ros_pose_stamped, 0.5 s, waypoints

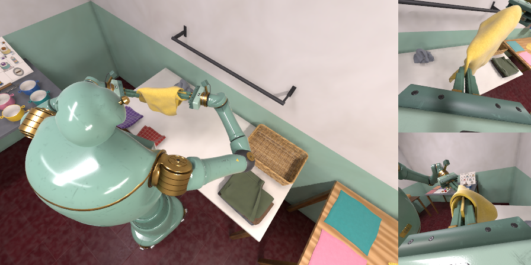R 445 -74 563, 0 99 -14, 100 0 0, 4. L 404 148 503, 55 -66 -51, -77 -64 0, 5. Base. Camera -147 -349 1288, 50 13 -86, 34 -94 6
right_pose: {position: {x: 0.4445, y: -0.0738, z: 0.5633}, orientation: {x: -0.532, y: -0.536, z: -0.464, w: 0.463}}
right_gripper: {position: 0.0039}
left_pose: {position: {x: 0.4042, y: 0.1478, z: 0.5033}, orientation: {x: 0.788, y: -0.367, z: 0.448, w: 0.210}}
left_gripper: {position: 0.0048}
base: {forward: 0.0000, left: 0.0000, turn_left: 0.000}

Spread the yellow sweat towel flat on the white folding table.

right_pose: {position: {x: 0.4444, y: -0.0698, z: 0.5649}, orientation: {x: -0.570, y: -0.574, z: -0.417, w: 0.415}}
right_gripper: {position: 0.0054}
left_pose: {position: {x: 0.4073, y: 0.1412, z: 0.4759}, orientation: {x: 0.778, y: -0.381, z: 0.448, w: 0.221}}
left_gripper: {position: 0.0000}
